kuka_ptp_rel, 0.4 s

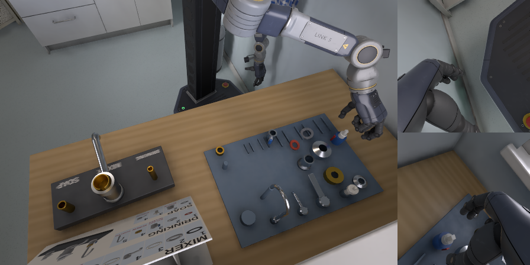R joints 0 82 -99 37 65 -50 48, 710 -12 915, -1 0 -100, 100 4 -1, 69, tips 15 5 124, 24 88 125, 6 89 126, -10 40 66, -22 39 59. L joints -13 -19 14 37 23 -12 -23, 82 240 435, -49 0 -87, -87 0 49, 96, tips 15 12 123, 21 -106 124, 4 -106 125, -13 -107 122, -28 -104 102. Torso joints 606. Base. Camera 745 -612 1505, -42 28 -86, 57 82 0

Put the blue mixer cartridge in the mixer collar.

R: PTP_REL {A1 -0.54, A2 -0.50, A3 -0.13, A4 -0.89, A5 0.06, A6 0.63, A7 -0.34}
R: GRIP(69.2)
L: PTP_REL {A1 -0.12, A2 -0.05, A3 0.07, A4 0.10, A5 0.13, A6 -0.08, A7 -0.06}
